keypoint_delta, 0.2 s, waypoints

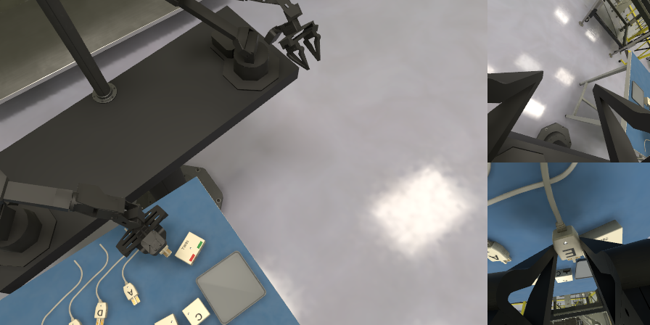R -263 1066 231, 31 92 -24, 67 -3 74, 29. L 183 936 759, 46 63 -63, -58 -32 -75, 66. Camera 1127, -2 91 41, 100 2 0

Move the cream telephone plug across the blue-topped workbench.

R514495521488499498486499470 L486504481464502493486498475
